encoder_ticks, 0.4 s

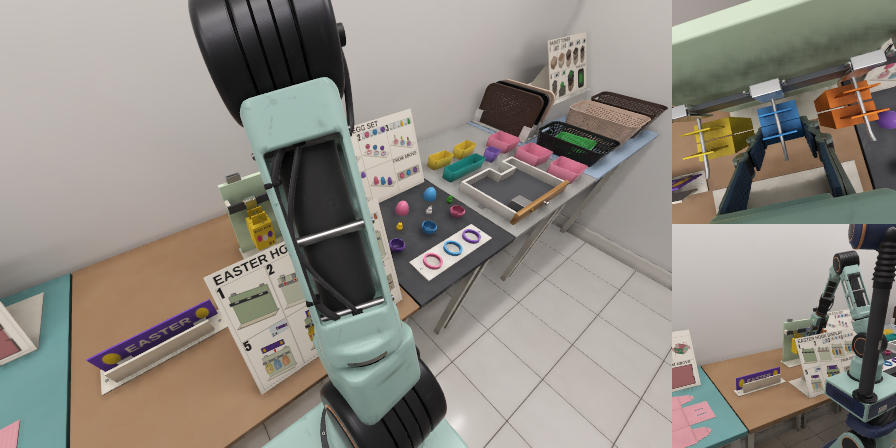R joints -4 25 -26 111 33 32 -46, 547 -138 164, 33 0 -95, 1 -100 0, 55. Torso joints 354. Base. Camera -12 90 694, 60 -40 -70, -55 -83 0
2007,2334,1748,3309,2428,2416,1528,55,354,0,0,2048

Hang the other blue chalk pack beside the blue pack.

2006,2333,1748,3311,2428,2415,1528,78,354,0,0,2048
